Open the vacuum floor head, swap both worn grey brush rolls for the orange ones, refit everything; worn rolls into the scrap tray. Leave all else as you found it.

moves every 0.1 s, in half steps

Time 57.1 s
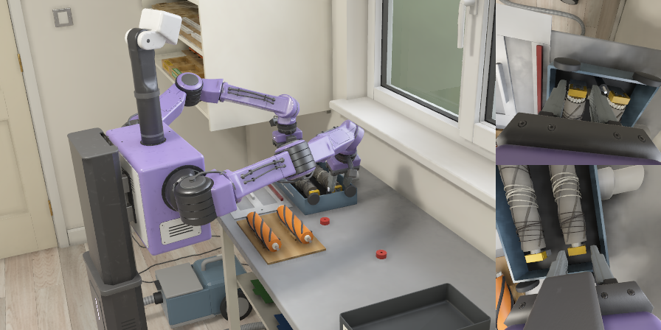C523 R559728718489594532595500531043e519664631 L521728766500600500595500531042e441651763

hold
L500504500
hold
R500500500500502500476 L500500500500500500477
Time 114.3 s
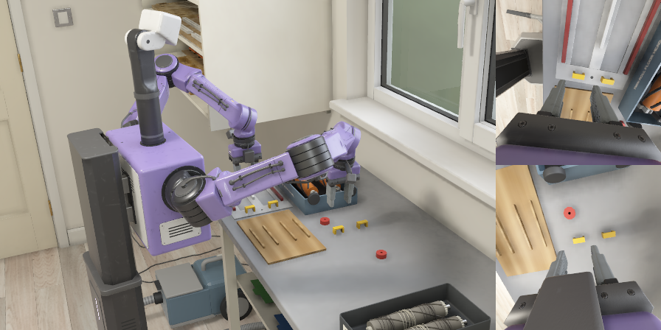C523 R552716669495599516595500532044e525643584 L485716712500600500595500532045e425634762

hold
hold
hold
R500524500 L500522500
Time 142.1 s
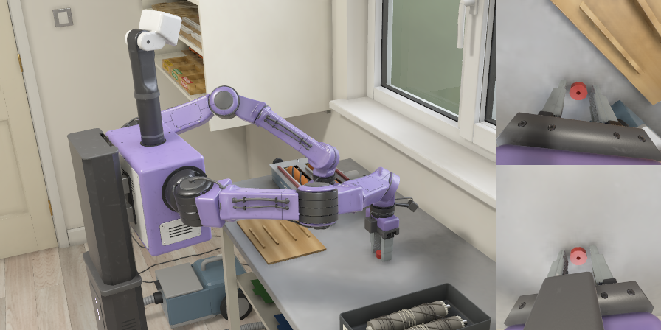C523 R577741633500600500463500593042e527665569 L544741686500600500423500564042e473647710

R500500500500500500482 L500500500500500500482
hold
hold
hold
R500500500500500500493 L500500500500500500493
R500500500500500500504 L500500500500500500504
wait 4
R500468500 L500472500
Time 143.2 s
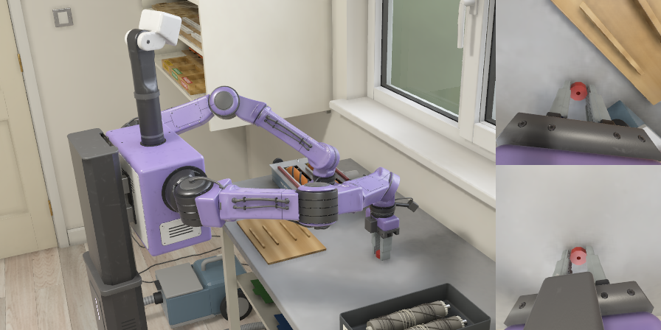C523 R577741633500600500463500593029e527665569 L544741686500600500423500564029e473647710

R498434500 L500440502
R496394511e495462497 L500402508
R488378525500496500500e497458507 L494382520498498500500
R477392561500478500500e504462532 L490392553498482500500
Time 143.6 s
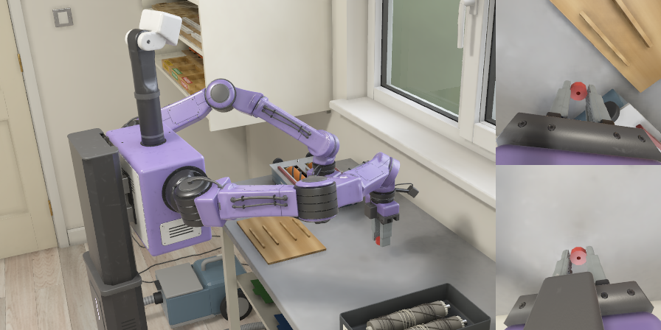C523 R577728635500600501463500593029e526660568 L544729687501600500423500563029e470640711

R466422598500458500500e511470559 L484416589498462502500
R457458628498444500500e519486588 L480454620500446502500
R454482643498440500500 L479478636500440502500
R450494646500440500500 L478494641500438500500
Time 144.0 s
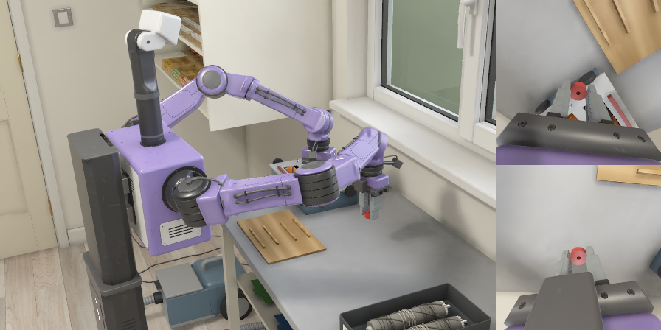C523 R571718652500600499440500580029e529656580 L541718703500600500410500543029e465632718

R448498646502440500500 L476498643500440500500e472486558
R448498644502440500500 L476496643500440500500e474492556
R448498646502440500500 L476498643500440502500e476498554
R450498646502440500500 L476498643500440502500e479502549
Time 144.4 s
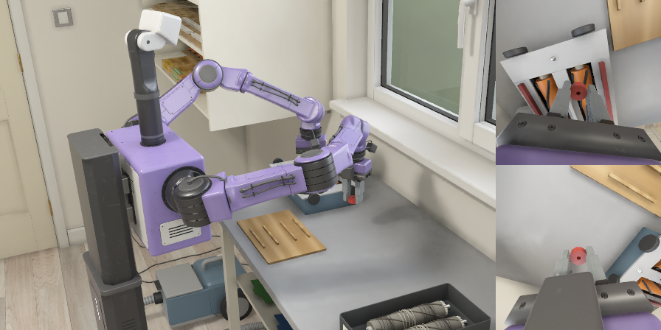C523 R563717676500600500417500555029e529657599 L538717726500600499400500510029e460630728

R450498646502440500500 L476498643502440500500e480504547
R450498644502442500500 L476498641502440500500e482510546
R451498640502444498500 L476498641502440500500
R458498620502452498500 L476498641500440500500
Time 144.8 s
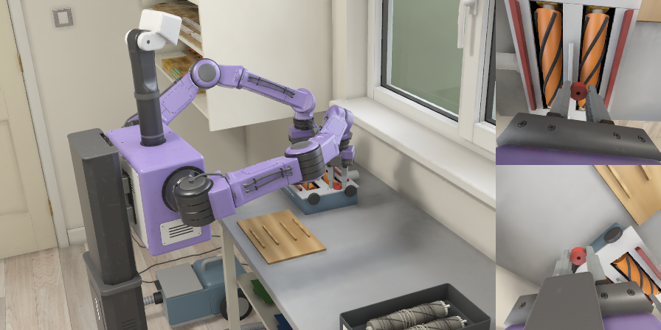C523 R554717699499600500403499525029e524660621 L534717749500600500403500476029e457632735

R467500596500460498500 L477500635500444500500
R481500559 L481498616500452500500
R491500528500488500500 L486498588502462500500
L492498552502476500500
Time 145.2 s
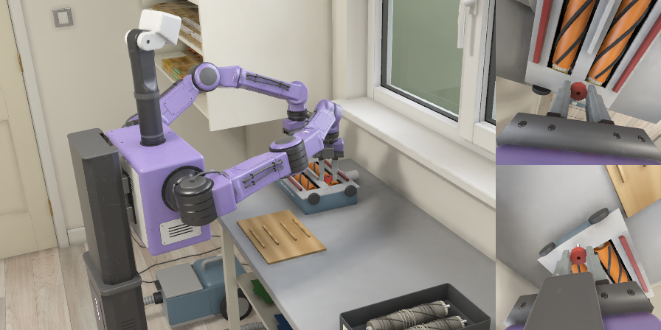C523 R550717712500600499400500508029e516663636 L531717768500600499413500451029e456636741

hold
R502498498502500500500 L499498506
hold
hold
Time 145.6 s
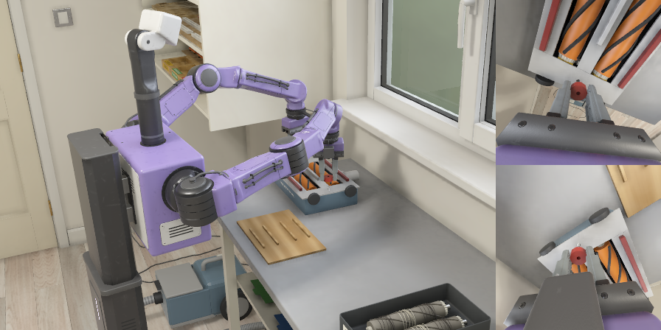C523 R550717712500600500400500507029e516663635 L530717773500600500417500444029e456637742

hold
R500516500 L500516500
R500530498 L500530500
R500538498 L500538500
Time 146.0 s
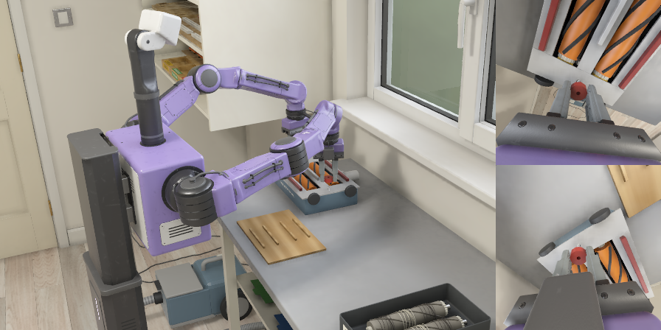C523 R550718712500600500400500507029e516663635 L530718773500600500417500444029e456638742

R500534500 L500534500
R500528500 L500528500
R500524500 L500522498
L500516498
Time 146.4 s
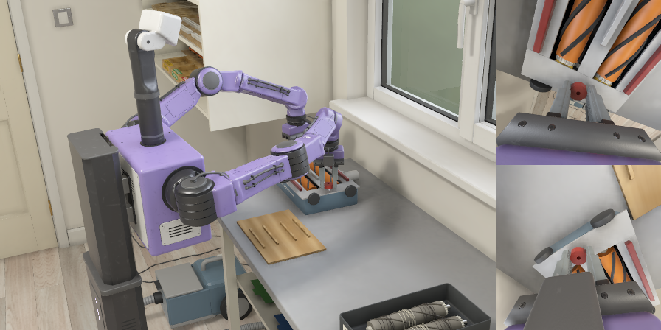C523 R550723712500600500400500507029e516666635 L530723773500600500417500444029e457639742

L500512500
R500502500
hold
hold
hold
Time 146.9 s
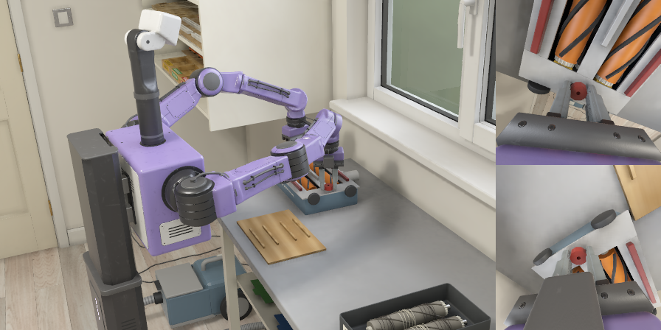C523 R550725712500600500400500507029e516666635 L530725773500600500417500444029e458640742

R500502500500546500500e501500504 L500504500500546500500
R500502500500594500500 L500504500500594500500
R500502500500634500500 L500504500500634500500e484516532
R500502500500646500500 L500504502500646500500
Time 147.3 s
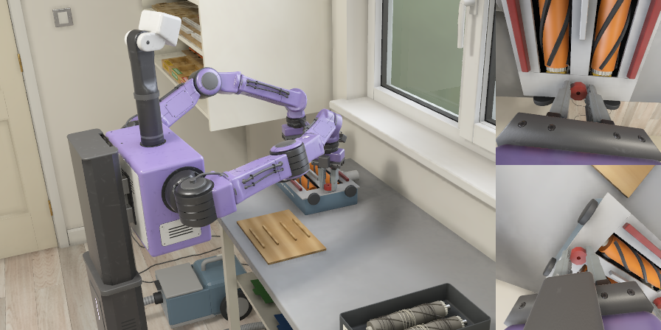C523 R550725712500600500410500544029e516665635 L530725772500600500402500480029e456641744

R500502500500648500500e498488502 L500504502500648500500
R500502500500648500500 L500504502500650500500
R500502500500648500500 L500504502500650500500
R500502500500648500500 L502504502500650500500
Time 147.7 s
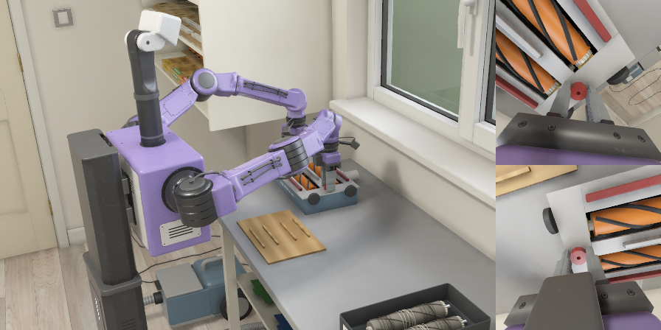C523 R550725712500600501473500596029e516663635 L530725773500600500419500559029e454644749

R500502500500648500500e495488505 L502502502500650500500e487522527
R500502500500650500500 L502502502500650500500
R500502500500650502500 L502502502500650500500
R500502500500650502500 L502502500500650500500
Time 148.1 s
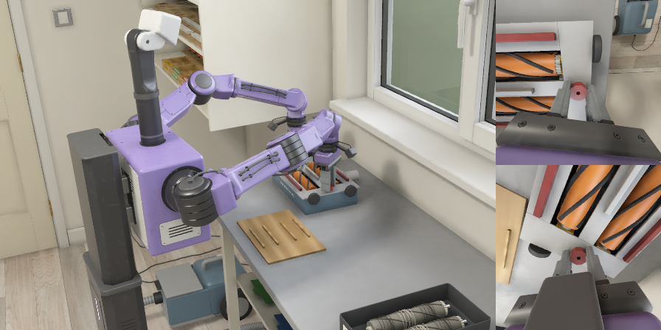C523 R550725712500600500553500585029e515660636 L530725773500600500489500599029e452647753

R500502500500648502500 L502502500500650500500e490526520
R500502500500648500500 L502502500500650500500
R500502500500648500500e493488505 L502502500500650500500
R500500500500648500500 L502502500500650500500
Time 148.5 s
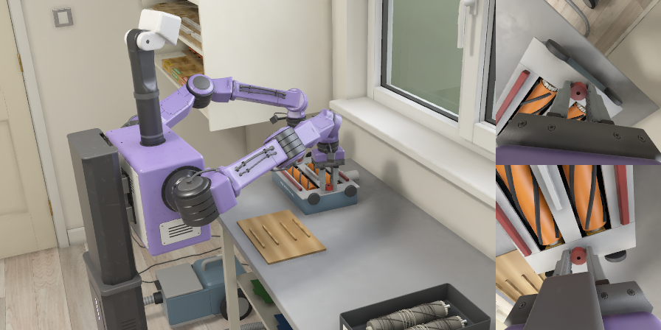C523 R550725712500600500600500507029e513657637 L530725773500600500574500567029e450651756

R500500500500648500500 L502502500500650500500
R500500500500648500500 L502502500500652500500e491530516
R500500500500650500500 L502502500500652500500
R500500500500650500500 L502502500498650500500
